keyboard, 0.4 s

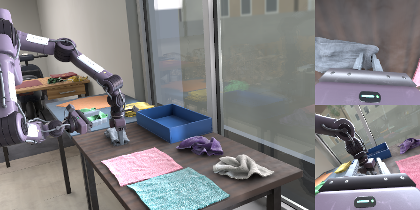R -279 367 1319, 78 0 63, 58 38 -72, 55. L -219 528 1433, -1 100 4, 27 4 -96, 26. Base. Camera 544, -2 25 97, 100 8 0

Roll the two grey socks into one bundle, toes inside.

L> d2 s9 x15
